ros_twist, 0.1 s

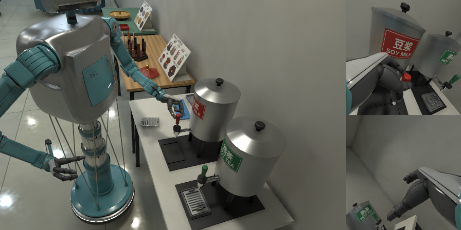R 220 -357 286, 90 41 13, 35 -88 32, 96, tips 15 -12 123, 21 106 124, 4 106 125. L 497 100 291, 53 -70 -47, -80 -60 0, 12, tips 14 -26 124, 16 -61 126, 6 -45 63. Base. Camera 705 -801 1036, -20 75 -63, 95 31 8

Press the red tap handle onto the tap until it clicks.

right_twist: {linear: {x: 0.000, y: 0.000, z: 0.000}, angular: {x: 0.00, y: 0.00, z: 0.00}}
right_gripper: {position: 0.096}
right_thumb: {thumb_x: 0.000, thumb_y: 0.000, thumb_z: 0.000}
right_index: {index_x: 0.000, index_y: 0.000, index_z: 0.000}
right_middle: {middle_x: 0.000, middle_y: 0.000, middle_z: 0.000}
left_twist: {linear: {x: 0.000, y: 0.001, z: -0.035}, angular: {x: 0.00, y: 0.00, z: 0.00}}
left_gripper: {position: 0.000}
left_thumb: {thumb_x: 0.000, thumb_y: 0.000, thumb_z: 0.000}
left_index: {index_x: 0.000, index_y: 0.000, index_z: 0.000}
left_middle: {middle_x: 0.000, middle_y: 0.000, middle_z: 0.000}
cmd_vel: {linear: {x: 0.000, y: 0.000}, angular: {z: 0.00}}
